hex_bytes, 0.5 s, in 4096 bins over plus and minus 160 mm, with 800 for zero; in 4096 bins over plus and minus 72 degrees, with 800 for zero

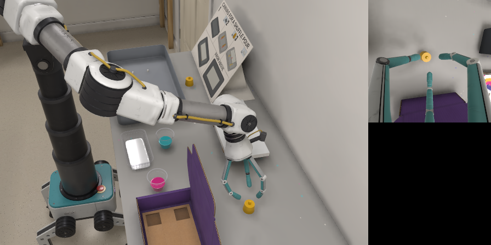R 197 957 734, 26 94 -22, -20 -17 -97, 54, tips 0 -33 199, 29 16 199, -29 17 199. Base. Camera 1044, 0 67 74, 100 0 0

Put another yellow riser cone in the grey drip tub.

786797AD1803808804B0E800800800800800800800800800800800800
